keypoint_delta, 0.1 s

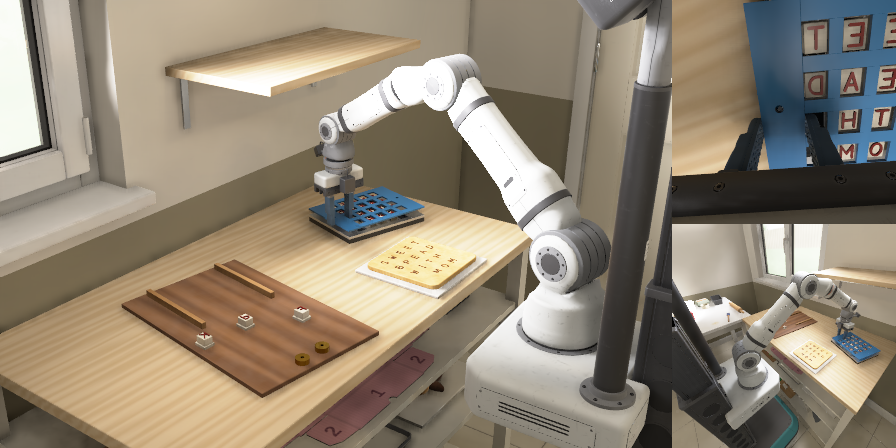R 7 792 1861, 2 100 2, 81 -3 58, 41. Base. Camera 834, 0 40 92, 100 0 0

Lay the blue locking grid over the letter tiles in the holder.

R500504499532498525468500479
